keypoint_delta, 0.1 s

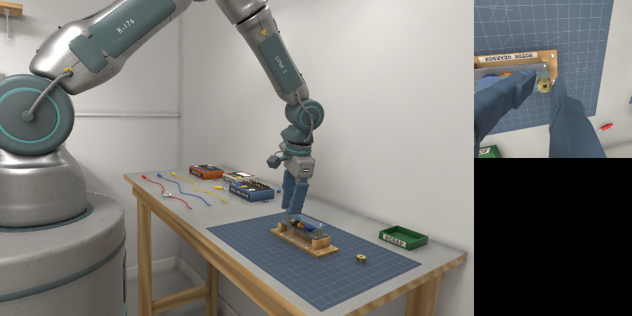R 148 268 828, -5 98 16, -23 -17 96, 25. Base. Camera 344, 1 17 98, 100 -4 0

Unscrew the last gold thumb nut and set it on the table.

R494501500499499501547500499 B500500500
